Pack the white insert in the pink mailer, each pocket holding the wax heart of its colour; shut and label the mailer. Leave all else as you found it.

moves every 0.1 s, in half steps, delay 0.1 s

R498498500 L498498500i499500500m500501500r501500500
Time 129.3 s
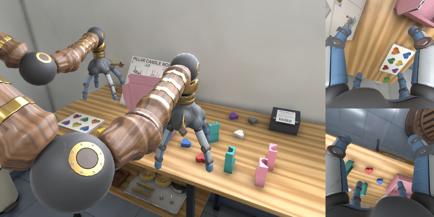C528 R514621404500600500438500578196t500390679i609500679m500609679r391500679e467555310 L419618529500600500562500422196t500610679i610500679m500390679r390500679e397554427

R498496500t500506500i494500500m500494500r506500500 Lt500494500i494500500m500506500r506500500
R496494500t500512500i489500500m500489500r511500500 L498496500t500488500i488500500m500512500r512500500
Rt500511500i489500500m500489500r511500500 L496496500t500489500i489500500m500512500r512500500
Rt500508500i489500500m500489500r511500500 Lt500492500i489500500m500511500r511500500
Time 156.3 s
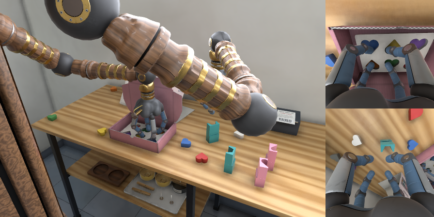C528 R553620476500600500412500548055t500462679i537500679m500537679r463500679e553572374 L480649473499600500404499471057t500538679i538500679m500462679r462500679e381574505

L498488500
L496476500
L490460502500500498500
L478450508e484482518
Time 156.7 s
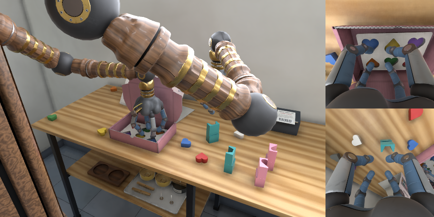C528 R553620476500600500412500548055t500462679i537500679m500537679r463500679e553572374 L479644473500600500404500471057t500538679i538500679m500462679r462500679e380573507

L454450516e462480524
L432458523500498500500e440484524
L410468533502498502500
L396476541502498502500
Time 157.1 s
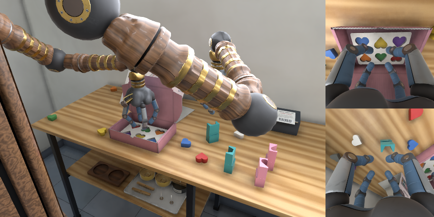C528 R553620476500600500412500548055t500462679i537500679m500537679r463500679e553572374 L463634479501600501405501470057t500538679i538500679m500462679r462500679e366569511

L390484545502498502500
L392486549502496502500e392480509
L394488555504496504500e394472507
L396492561504496504500e394470501
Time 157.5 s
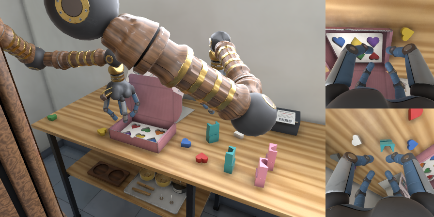C528 R553620476500600500412500548055t500462679i537500679m500537679r463500679e553572374 L443631489500600503405501468057t500538679i538500679m500462679r462500679e341566513

L401496567504496504500e398468495
L409498575504494502500e406464493
L421500583504494502500
L431502593504496504500
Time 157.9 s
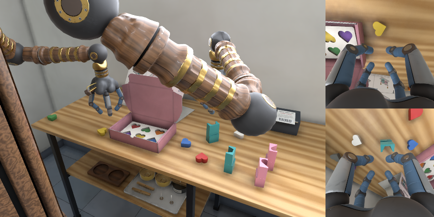C528 R553620476500600500412500548055t500462679i537500679m500537679r463500679e553572374 L423631505499600506407501464057t500538679i538500679m500462679r462500679e320559511

L445504602506496502500
L457504608506496502500
L469504612506496502500
L477504612506494502500e498474512
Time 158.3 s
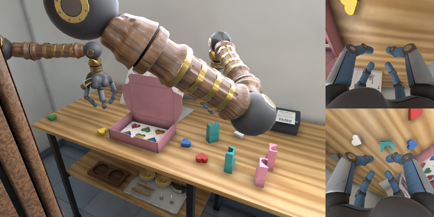C528 R553620476500600500412500548055t500462679i537500679m500537679r463500679e553572374 L412632532497600509408501461057t500538679i538500679m500462679r462500679e312553510

L481504612e508476516
L485504616506496500500e514480516
L487504616506496500500e522484518
L491502616506496500500e530486520
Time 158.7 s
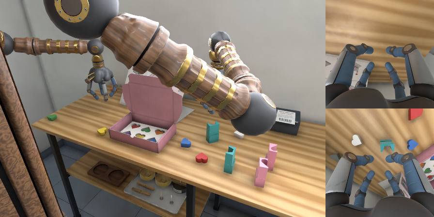C528 R553620476500600500412500548055t500462679i537500679m500537679r463500679e553572374 L409633555496599511409501459057t500538679i538500679m500462679r462500679e314548513

L495504614506496500500e538488522
L495502614508496500500e542488522
L497502614508496500500e550488524
L497502616e558488524
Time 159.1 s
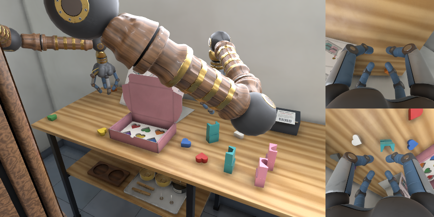C528 R553620476500600500412500548055t500462679i537500679m500537679r463500679e553572374 L408635584495599515410502456057t500538679i538500679m500462679r462500679e322545518

L499502616504498500500e570488527
L501502614e578488525
L501502602e582490523
L499500588504500500500e578492517
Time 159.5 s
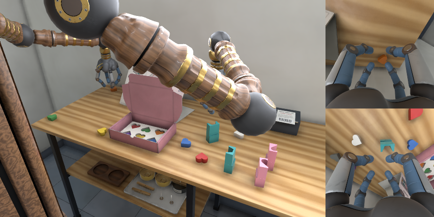C528 R553620476500600500412500548055t500462679i537500679m500537679r463500679e553572374 L407636605495599514411502455057t500538679i538500679m500462679r462500679e337542524

L502498562e564494512
L500498538
L500498516
L500498502
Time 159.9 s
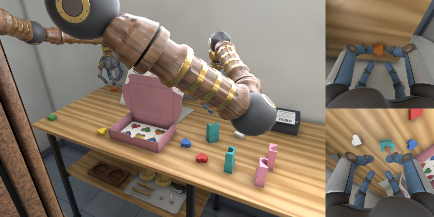C528 R553620476500600500412500548055t500462679i537500679m500537679r463500679e553572374 L407636616495599516411503455057t500538679i538500679m500462679r462500679e346541526

hold
hold
hold
hold
L502498496
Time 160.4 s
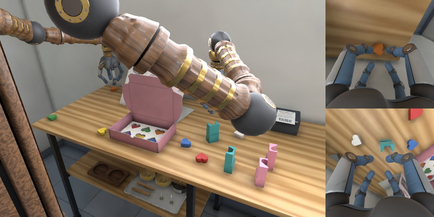C528 R553620476500600500412500548055t500462679i537500679m500537679r463500679e553572374 L407636616495599516411503455057t500538679i538500679m500462679r462500679e345541526

hold
hold
hold
L498504498
L498512500500502500500
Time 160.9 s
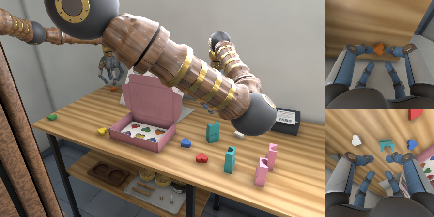C528 R553620476500600500412500548055t500462679i537500679m500537679r463500679e553572374 L408636616495599516411503455057t500538679i538500679m500462679r462500679e346541525

L498522502500504500500
L498530502500504502500
L498538502502504502500
L498540504
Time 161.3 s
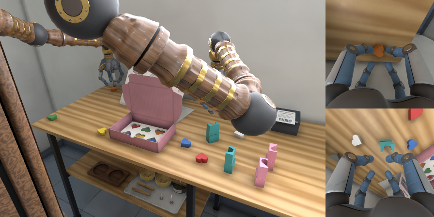C528 R553620476500600500412500548055t500462679i537500679m500537679r463500679e553572374 L408642616495599516410502457057t500538679i538500679m500462679r462500679e350544525

L496534504500502500500
L498524502
L496514498
L498504498
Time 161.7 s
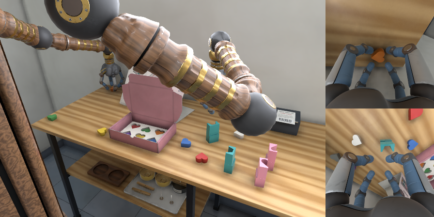C528 R553620476500600500412500548055t500462679i537500679m500537679r463500679e553572374 L407649618495599516409502459057t500538679i538500679m500462679r462500679e354547524

L498500498
hold
Lt500496500i497500500m500503500r503500500
Lt500494500i495500500m500505500r506500500
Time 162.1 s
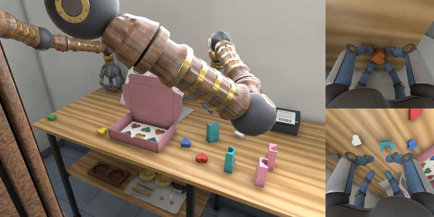C528 R553620476500600500412500548055t500462679i537500679m500537679r463500679e553572374 L407650618495599516409502459057t500538679i538500679m500462679r462500679e354547524

Lt500494500i495500500m500505500
Lt500494500i495500500m500505500r506500500
Lt500494500i495500500m500505500r506500500
Lt500494500i495500500m500505500r506500500
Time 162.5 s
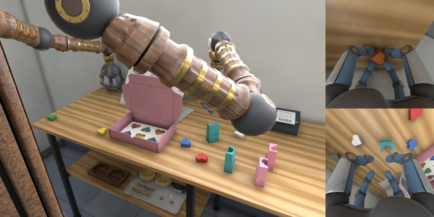C528 R553620476500600500412500548055t500462679i537500679m500537679r463500679e553572374 L407650618495599516409502459041t500529679i532500679m500468679r470500679e354547524

Lt500494500i495500500m500506500r506500500
Lt500499499i495500500m500501499r501500499
Lt500496498i496500499m500505498r505500498
Lt500492496i491500495m500511495r511500495
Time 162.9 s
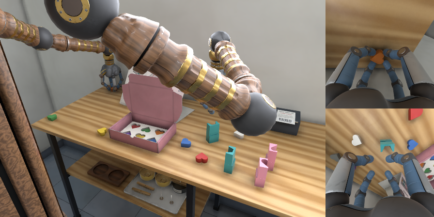C528 R553620476500600500412500548055t500462679i537500679m500537679r463500679e553572374 L407649618495599516409502459039t500527680i529500680m500469680r471500680e354547524

Lt500490495i490500494m500513494r513500494
Lt500491496
hold
Lr511500495
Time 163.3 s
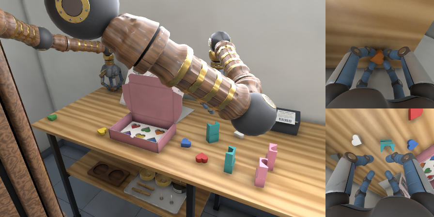C528 R553620476500600500412500548055t500462679i537500679m500537679r463500679e553572374 L407650618495599516409502459036t500526679i528499678m500470679r473500679e354547524

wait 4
L498496498
hold
hold
Li490501496r510498496
hold
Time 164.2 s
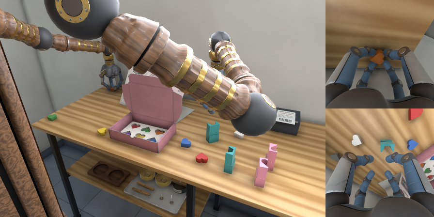C528 R553620476500600500412500548055t500462679i537500679m500537679r463500679e553572374 L407649618495599516409502459036t500526679i528500678m500470679r473500679e354547524

L498496496
L500490494
L500482492
L500472476e476488502
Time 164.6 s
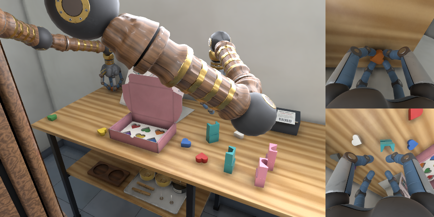C528 R553620476500600500412500548055t500462679i537500679m500537679r463500679e553572374 L407648617495599516409502459036t500526679i528500678m501470679r473500679e352547524

L500466456e454486502
L503464432500504500500e438492496
L505466414500510500500t500490495i487500494m499516493r513499494e430496489
L507468398500518500500t500489495i485500493m499517492r514499493e428498485
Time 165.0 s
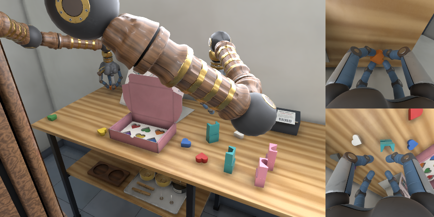C528 R553620476500600500412500548055t500462679i537500679m500537679r463500679e553572374 L408641604495598518408502462036t500526679i528500678m501470679r474500679e336544523

L507474386500526500500e430500483
L507478382500534500500r514498493e434498482
L507480380498538502500m500517492e444494484
L511480380498540502500
